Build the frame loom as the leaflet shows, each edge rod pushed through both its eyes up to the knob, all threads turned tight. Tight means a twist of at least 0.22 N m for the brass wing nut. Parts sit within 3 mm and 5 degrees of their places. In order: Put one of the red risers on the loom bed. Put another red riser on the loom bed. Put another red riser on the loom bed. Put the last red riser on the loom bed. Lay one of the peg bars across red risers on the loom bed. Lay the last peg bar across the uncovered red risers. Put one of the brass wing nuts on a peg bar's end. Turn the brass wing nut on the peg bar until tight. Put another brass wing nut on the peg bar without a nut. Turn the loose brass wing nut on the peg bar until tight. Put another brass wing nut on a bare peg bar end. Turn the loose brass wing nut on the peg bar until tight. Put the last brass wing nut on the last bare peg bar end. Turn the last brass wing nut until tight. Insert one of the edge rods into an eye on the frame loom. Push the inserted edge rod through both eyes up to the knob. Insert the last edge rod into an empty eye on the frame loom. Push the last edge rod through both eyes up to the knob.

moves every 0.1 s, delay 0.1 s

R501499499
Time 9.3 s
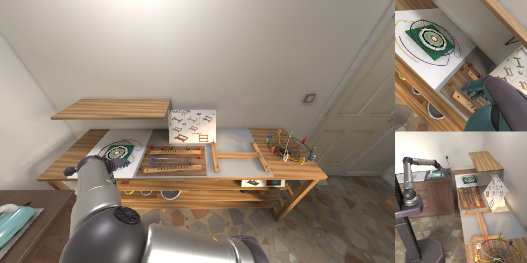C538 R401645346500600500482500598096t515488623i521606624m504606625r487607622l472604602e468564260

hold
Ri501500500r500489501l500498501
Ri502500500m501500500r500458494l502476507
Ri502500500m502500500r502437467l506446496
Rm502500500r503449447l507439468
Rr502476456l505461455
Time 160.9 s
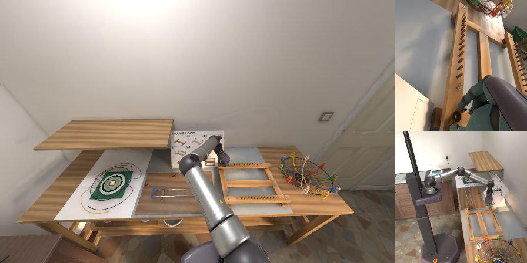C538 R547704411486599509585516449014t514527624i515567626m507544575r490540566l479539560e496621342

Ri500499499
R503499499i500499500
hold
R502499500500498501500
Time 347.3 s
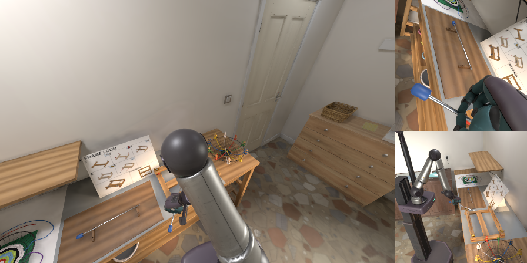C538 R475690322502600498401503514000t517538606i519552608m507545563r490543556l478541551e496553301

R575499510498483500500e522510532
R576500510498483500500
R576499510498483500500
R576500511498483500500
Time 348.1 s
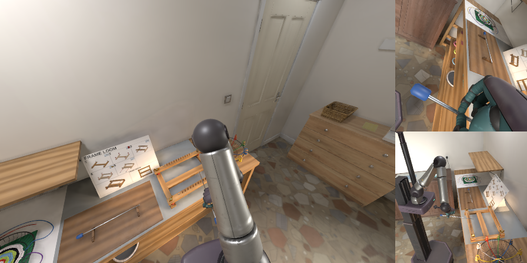C538 R523690329502600495403501476000t517538606i519552608m507545563r490543556l478541551e512563322

R573500511499483500500t504517491
R567501510499484500500
R559504509498485500500
R543512508499489500500
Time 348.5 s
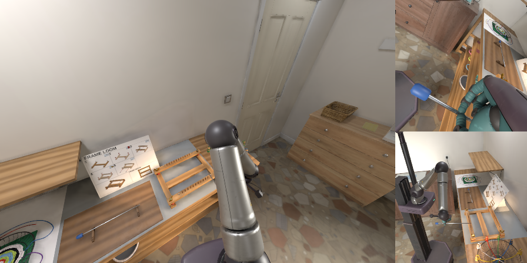C538 R546690333503600495409501458000t517539606i519552608m507545563r490543556l478541551e521570330

R528520507499493500500
R514527506
R504530506
R499529505
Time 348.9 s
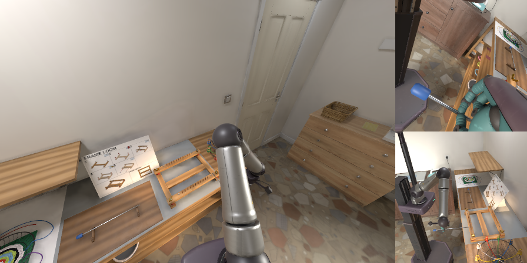C538 R556696335503600493413500451000t517539606i519552608m507545563r490543556l478541551e526578337

R497527504
R498522502
R499518501
R500514500
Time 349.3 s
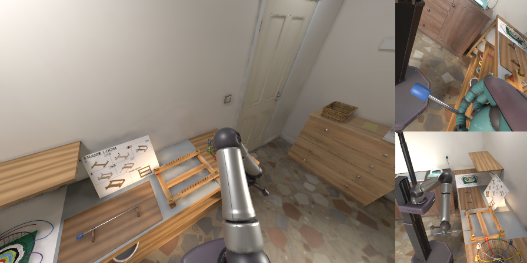C538 R555705337504600493413500451000t517539606i519552608m507545563r490543556l478541551e527584340

R500511500
R499508499
hold
R500501499
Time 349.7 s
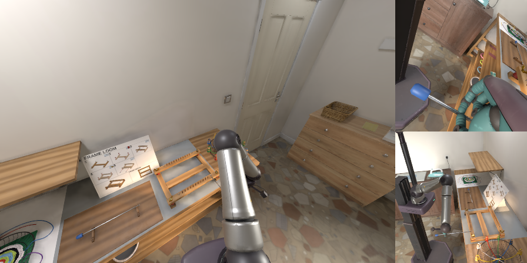C538 R555709337504600494413500451000t518539606i519552608m507545563r490543556l478541551e527587341

hold
hold
hold
R500496499
R500492499
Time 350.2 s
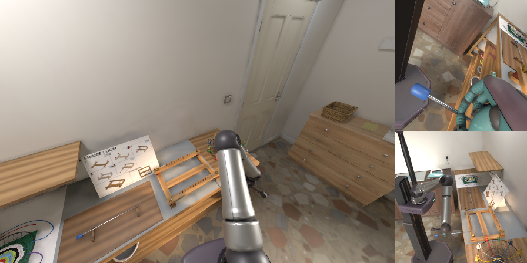C538 R555709337504600494413500451000t518539606i519552608m507545563r490543556l478541551e527586341

R499489499499500499500
R499489500499499498500
R499489500498499498500
R499490500498499498500
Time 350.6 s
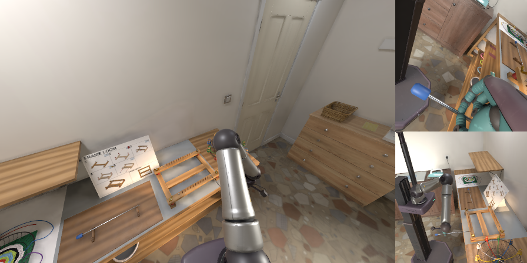C538 R555706337505600493413501450000t518539606i519552608m507545563r490543556l478541551e525584340

hold
hold
R500498499
hold
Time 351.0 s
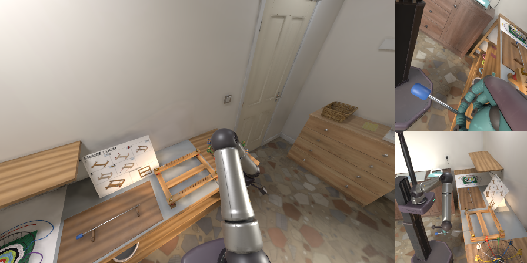C538 R554704337506599491414501450000t518539606i519552608m507545563r490543556l478541551e524583339

hold
Rt504516491i504482485
hold
R499500498
hold
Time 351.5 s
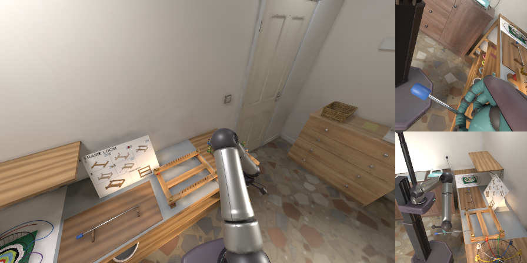C538 R554704337506599491413501450000t518538606i519552608m507545563r490543556l478541551e524583339

hold
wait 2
R499500502
R497500505
R495500508499499500500
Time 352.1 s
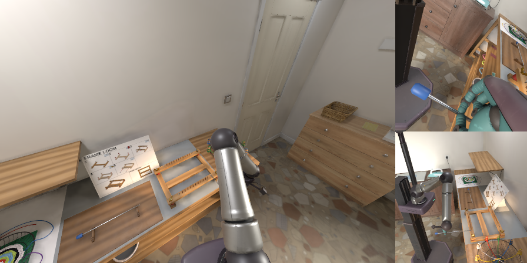C538 R554704337506599491413501450000t518538606i519552608m507545563r490543556l478541551e524583339

R495500508
R497499506
hold
hold
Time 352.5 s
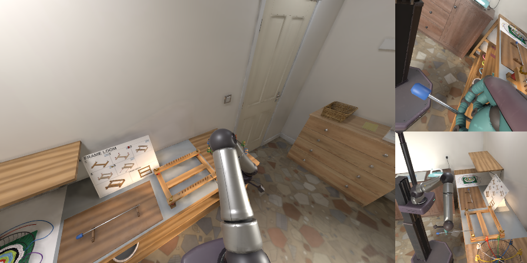C538 R553704340506599490414500449000t518538606i519552608m507545563r490543556l478541551e523584340

hold
R496499506499500500500
R491497513498500499500
R484496524497499499500
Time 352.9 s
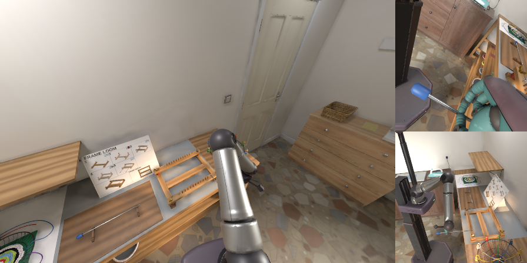C538 R552704341507599489414500449000t518538606i519552608m507545563r490543556l478541551e522585340

R479495531496499498500
R475496539495500497500
R471497545494500496500
R469499549494500496500
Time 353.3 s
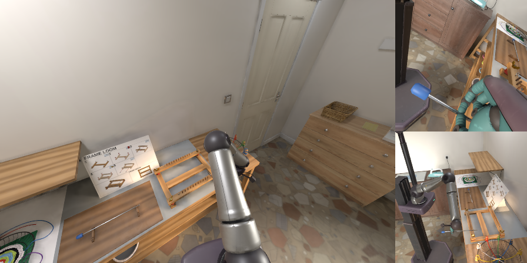C538 R544703353510598484414500449000t518538606i519552608m507545563r490543556l478541551e517588341

R467501550494500496500
R468503548495500496500
R469505545495500497500
R474506540495500497500
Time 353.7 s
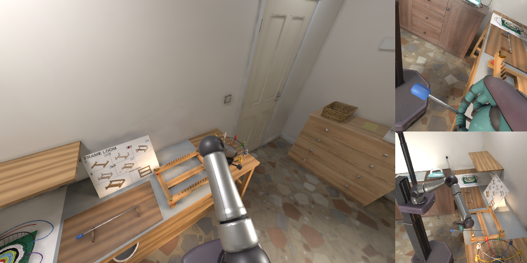C538 R534703369514596477414501448000t518538606i519552608m507545563r490543556l478541551e513597343

R478506534496500498500
R482506529497500498500
R483506526497500498500
R486506522
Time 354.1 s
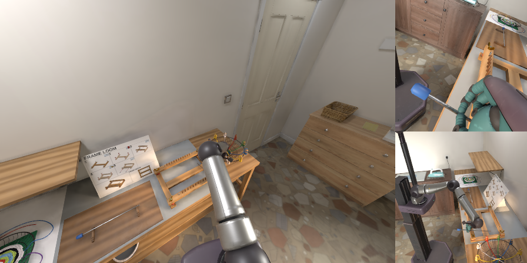C538 R527706379517595473414500448000t518538606i519552608m507545563r490543556l478541551e513606346

R489505518498500498500
R493503511
hold
hold
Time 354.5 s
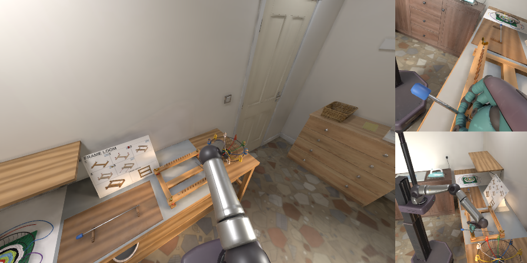C538 R524707384519594471414501448000t518538606i519552608m507545563r490543556l478541551e514612347

Rt504516492i504482484
hold
hold
Rt502508496i502490492
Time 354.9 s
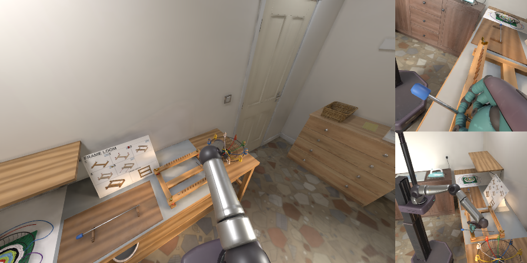C538 R524707384518594471414501448000t518538606i519552608m507545563r490543556l478541551e514612347

Rt499500500i500499500
Rt500498500i500502500
Rt500496500i500504500
Rt500493499i499510499m500499503r500499502l500499501
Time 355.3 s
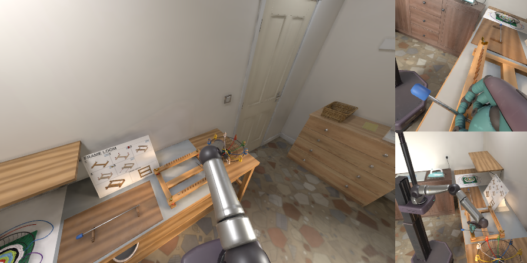C538 R524707384518594471414501448000t518536607i519553608m507545563r490543556l478541551e514612347

Rt500495501i499511500m500499506r500497503l501497503
Rt499499500i498509499m500498507r500498506l500498505
R501500499m499499507r500499504
R501494499m499500505r500500503l500500502
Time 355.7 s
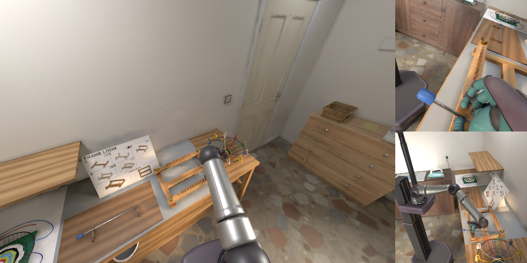C538 R524707384519594471414501448006t517533606i518564607m507543571r490540561l478539555e514612347

R501482498i499500500r500500502l500501503
R499475502503500500500t500498500i499501500m500501502r500500502l501500502
R494476508508499501500i500499500r500500502
R489484517513498501500i500498500m500500501r500500502l501500502
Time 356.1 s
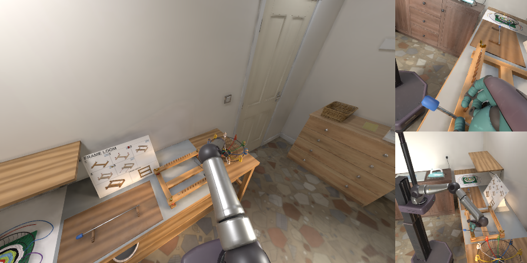C538 R524701385518595474414502448008t517532606i517565607m506544574r490540563l479539558e512607345

R484492524517497501500r500500502
R483501526519497501500r500500502
R484510525521497501500
R487517521520497501500
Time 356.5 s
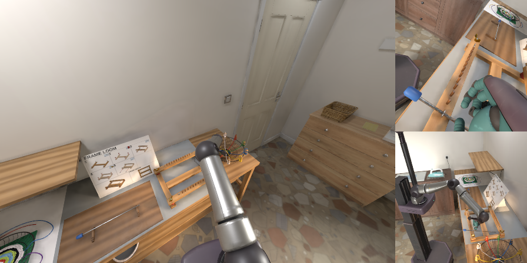C538 R518701394518598493416512447008t517531606i518564607m506543574r490540566l479539559e509602343

R490521516518498501500
R493518511513498500500e496498498
R497511506508499500500e499499499
hold
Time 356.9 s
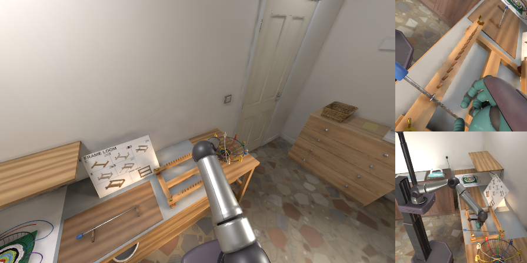C538 R516707400518598510417520448008t517531606i518564607m506543574r490540566l479539559e507601343

hold
hold
hold
R498507503498497499500
R495514507496495498500
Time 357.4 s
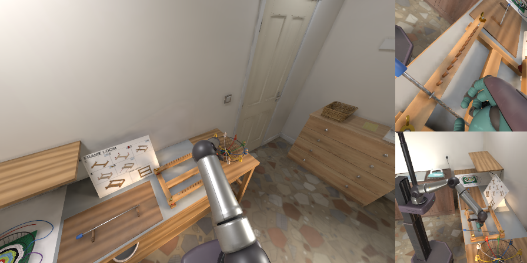C538 R515707400518598511418521447008t517531606i518564607m506543574r490540566l479539559e507601343

R495520507496495498500
R497519504
R500513500
hold
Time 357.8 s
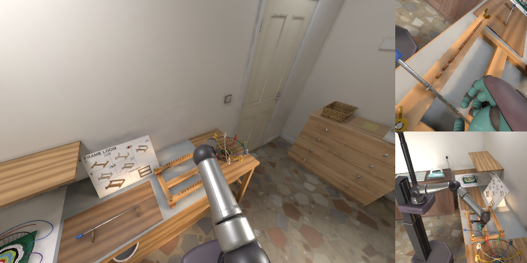C538 R514713402519598508420520443008t517531606i518564607m506543574r490540566l479539559e507610345

hold
Rt500505500i500496500
hold
Ri500495500
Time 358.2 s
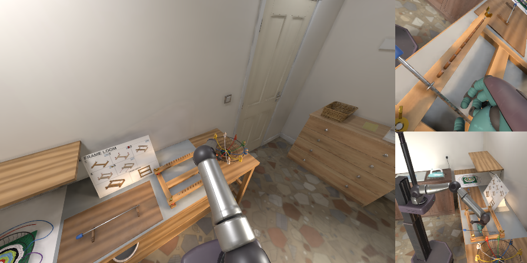C538 R514714402519598508420520443003t517534606i518561608m506543574r490540566l479539559e508610345

Ri500495500
Ri500495500
Rt500501500i500495500
Rt501497500i501495500
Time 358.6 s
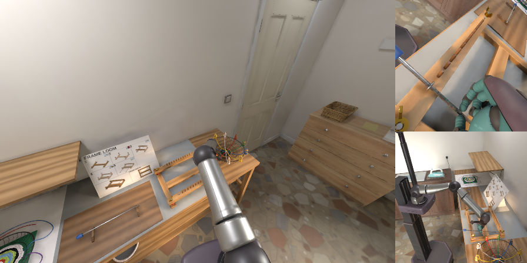C538 R514714402519598508420520443000t517536606i519556608m506543574r490540566l479539559e507610345

Ri501495500
Rt500501499i500498499
Rt500505498i500497497m500500497r500500497l500500497
hold
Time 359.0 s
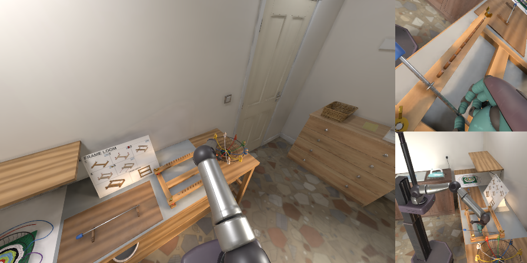C538 R514714402519598508420520443000t517535606i519553607m506543573r490540565l479539559e507610345

Rm500500497r500500497
Rm500500497r500500497l501500498
Rm500500497r500500497l501501498
Rm500500497l501501498
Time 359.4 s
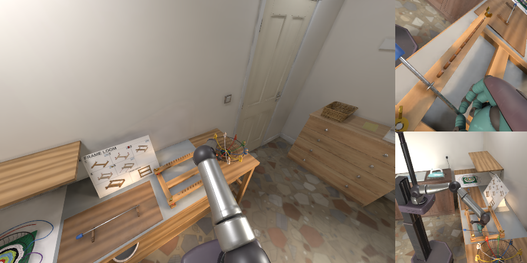C538 R514714402519598508420520443000t517536606i519553607m506544569r490540561l479540555e507610345

Rm500500497r500501497l500500498
hold
R501497498503500502500m500500497l500501498
R502494496507500505500
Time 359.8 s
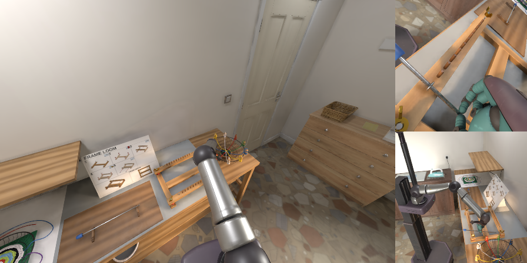C538 R514714402519598509420520443000t517536606i519553607m506544566r490541558l479540553e507610345

R503490494511500507500m500501498r499501499l500501499
R504488492514500509500
R504488492514499509500
R504488492514499509500
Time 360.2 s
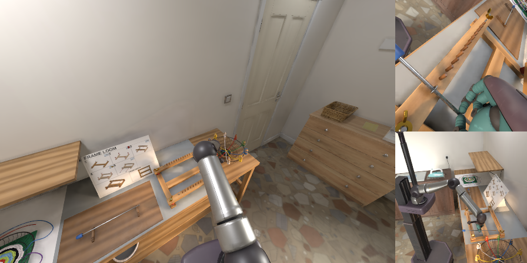C538 R514711401510597522419521446000t517536606i519553607m506544564r490542558l478541552e508599342

R503490494511500507500
hold
R501497498503500502500
hold
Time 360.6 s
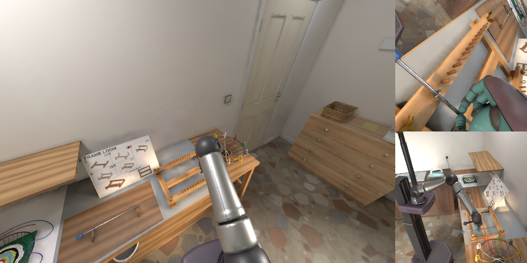C538 R515708400504595531417521448000t517536606i519553607m506545564r490542558l478541552e510593341

hold
hold
R498499503
R495500508
R493500512
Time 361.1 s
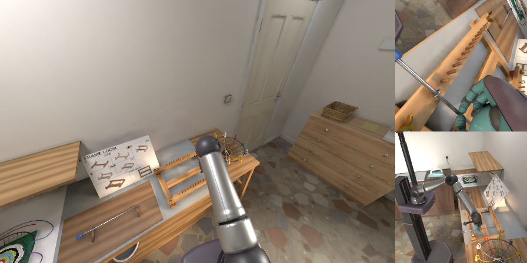C538 R514708401504595532418521447000t517536606i519553607m506545564r490542558l478541552e510594341

R492500513
R492499512
R492499511
R493499510
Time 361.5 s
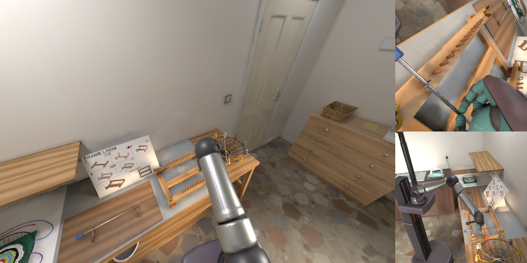C538 R511708405504595531418521447000t517536606i519553607m506545564r490542558l478541552e509597342

R494499510
R493500511
R492499513
R490499516
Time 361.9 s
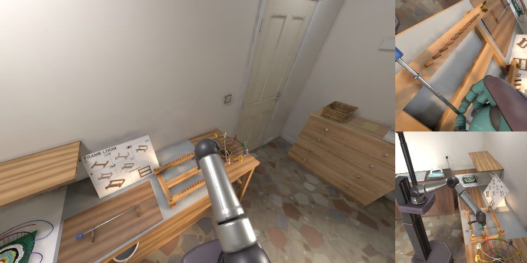C538 R509709409504595531418521447000t517536606i519553607m506545564r490542558l478541552e509600343

R490499516
R493500511
hold
hold
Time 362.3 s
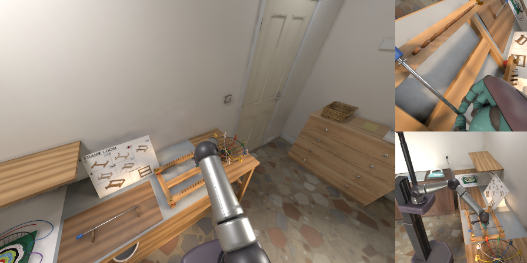C538 R506709413504595531418521447000t517536606i519553607m506545564r490542558l478541552e509603344

hold
R500499500
Ri500498499r500501500
Rt500501500i500499500r500501500
Rt500499500i500501500r500499500
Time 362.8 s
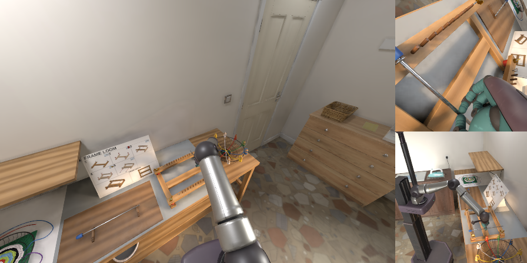C538 R506709414504595531418521447000t517536606i519553607m506545564r490542557l478541552e509604344

Rt500496501i500503500r500499500
Rt500494501i499506500
Rt500494500i499508500m500501503r500500503l500498502
Rt500498500m500500506r500500504l501498503
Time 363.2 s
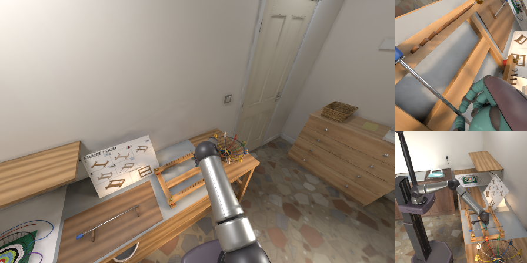C538 R506708414504595532418521447004t517532606i519557607m506545564r490541558l478541552e509604344

Rm500500506r500499503l501498503
R501498499r500500502l501498503
R501493499m500500502r500500502l500500502
R500486499m500500502r500500502l500500502
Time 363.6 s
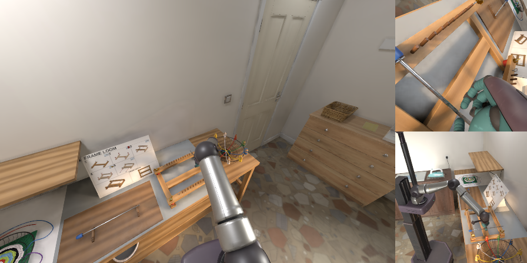C538 R506708414504595532418521447007t517531606i518562607m506545570r490541562l479538556e509603344

R498473497m500500502r500500502
R492464493500501500500m500500502r500500502l500500502
R474465482500507502500r500500502e484462482
R456475469499514503500m500500501r500500502e474459475
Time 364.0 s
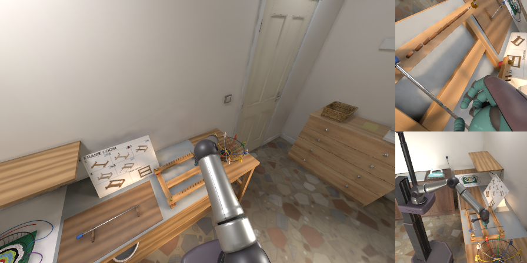C538 R504700413504595532417521448007t517531606i518562607m506544573r490541564l478538558e507595341

R441487458498519504500m500499501e468460470
R435494454497521503500e465465467
R433498452497522504500m500500501
R433499453498522504500m500500501
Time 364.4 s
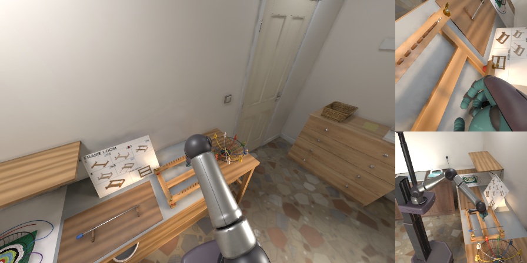C538 R486696400507596529408517465007t517531606i518562607m506543574r490541566l478539559e496583331

R433499452498521504500
R433499452498521504500
R433499452498521504500
R434499453498521504500
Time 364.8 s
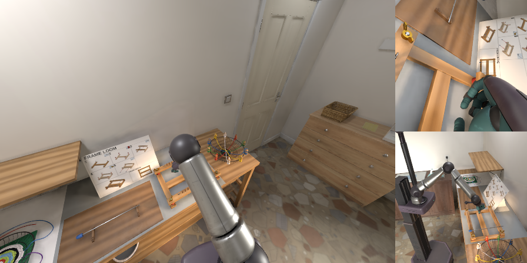C538 R464696385509597525401512488007t517531606i518562607m506543574r490541566l478539559e486575319

R434499453498521504500
R434499453498521504500
R433500452498521504500
R433501453498521503500
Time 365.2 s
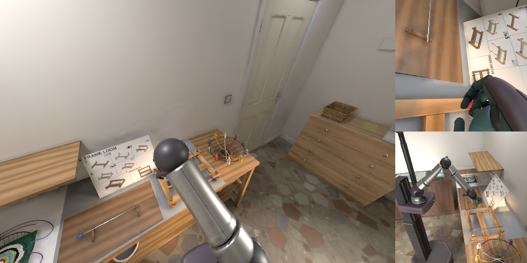C538 R442696370510597520401508512007t517531606i518562607m506543574r490541566l478539559e479572308

R434504453498521503500
R434508453498521504500
R435513453498521504500
R435515454498521504500
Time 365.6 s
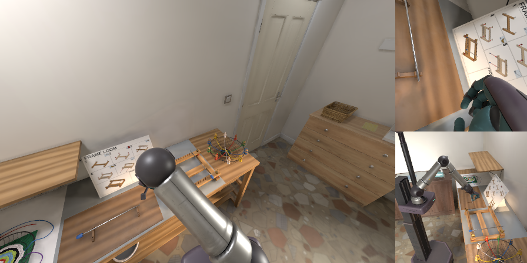C538 R420698355511598515407505535007t517531606i518562607m506543574r490541566l478539559e470574298

R436517454498520504500
R436517455498520504500
R435518454498520504500e469533468
R435518454498521504500e472537474
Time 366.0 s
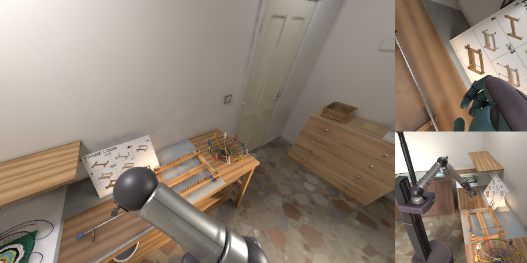C538 R399703341509599510417502556007t517531606i518562607m506543574r490541566l478539559e459582288

R435518454499521504500e473542476
R436518454499521504500
R438517455499520504500
R442517458498519504500
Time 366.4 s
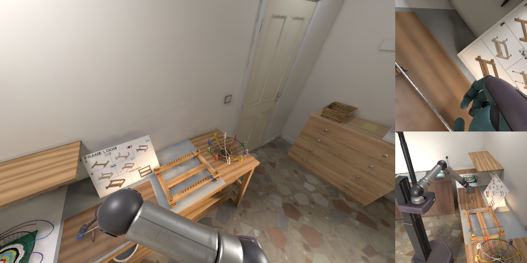C538 R377710326507600506432501574007t517531606i518562607m506543574r490541566l478539559e451597281

R452514464498516503500
R465510473499512503500
R479505484500507502500
hold
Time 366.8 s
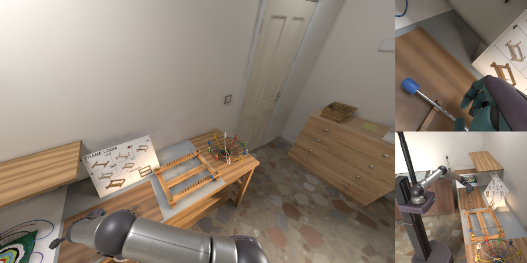C538 R362715315505600503446500584007t517531606i518562607m506543574r490541566l478539559e447612276

hold
hold
hold
hold
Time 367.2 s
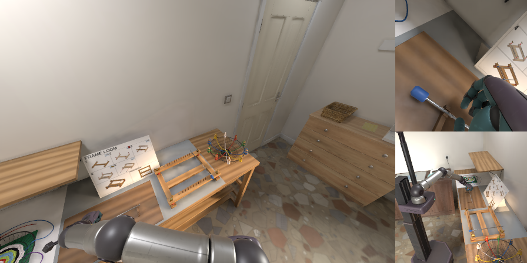C538 R360715314505600503448500585007t517531606i518562607m506543574r490541566l478539559e447613276

hold
R502498500
R503498500
hold
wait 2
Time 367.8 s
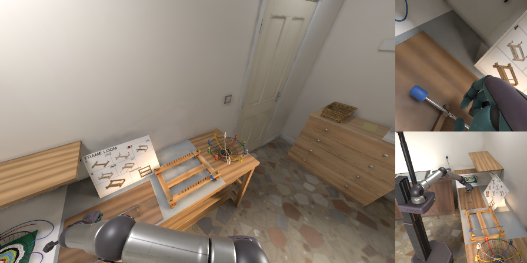C538 R360715314505600503448500585007t517531606i518562607m506543574r490541566l478539559e447612276

hold
R501506499500501500500
R501514499
R501519499
R502518499
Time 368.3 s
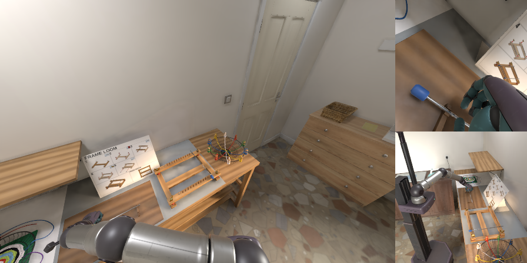C538 R360719314505600503448500586007t517531606i518562607m506543574r490541566l478539559e446616276

R501510500
R502505500
hold
Rt500505500i500496500
